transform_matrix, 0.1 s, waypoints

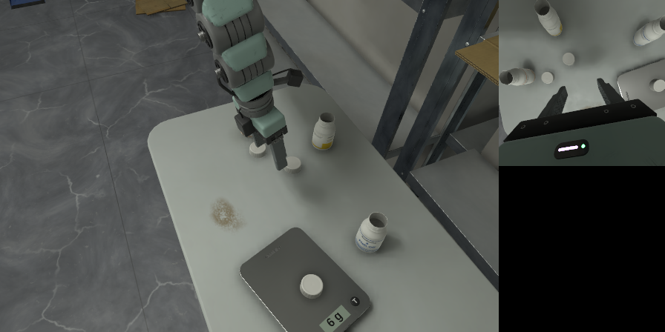R 553 -369 138, 21 6 -98, 48 -88 5, 70. Base. Camera 479 -906 759, 3 63 -78, 100 -6 0
matrix: 0.853 0.476 0.214 0.553 0.476 -0.878 0.056 -0.369 0.215 0.054 -0.975 0.138; gripper: 0.070
base: 0.000 0.000 0.000

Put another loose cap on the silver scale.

matrix: 0.731 0.578 0.362 0.590 0.505 -0.816 0.282 -0.324 0.458 -0.023 -0.889 0.159; gripper: 0.071
